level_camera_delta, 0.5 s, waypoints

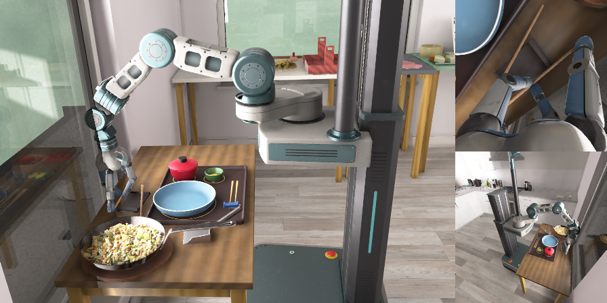R -369 655 1223, 12 99 -1, -99 12 8, 0, tips 0 -10 157, 108 0 151, 0 10 157, -107 0 151. Base. Camera 693, -2 40 92, 100 4 0

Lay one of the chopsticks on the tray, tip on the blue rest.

R500488499500500500499t500506497i501500499m500491495r499500499 B500500500
